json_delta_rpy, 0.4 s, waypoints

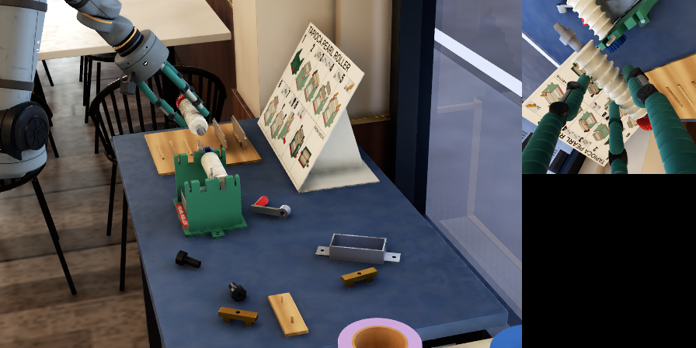R 580 222 198, 59 2 -81, -81 -1 -59, 55. Base. Camera 317 -1519 880, 21 88 -43, 97 -24 -4

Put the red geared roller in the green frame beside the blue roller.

{"arm": {"position": {"x": -18.0, "y": -105.1, "z": -19.6}, "rotation": {"roll": -0.4, "pitch": -7.3, "yaw": -0.8}, "grip": 0.37}, "base": {"forward": 0.0, "left": -0.2, "turn_left": 0.0}}
